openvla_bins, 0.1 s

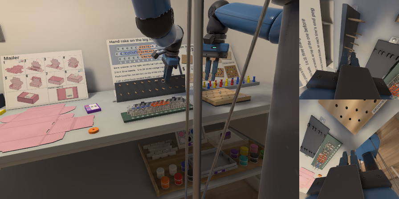R 231 -85 638, -4 96 29, 91 15 -38, 12. L 90 -118 878, -9 77 64, 25 64 -73, 12. Base. Camera 250, -8 -96 -28

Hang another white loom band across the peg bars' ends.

128 128 128 128 128 128 33 128 130 129 128 128 128 33 128 128 128
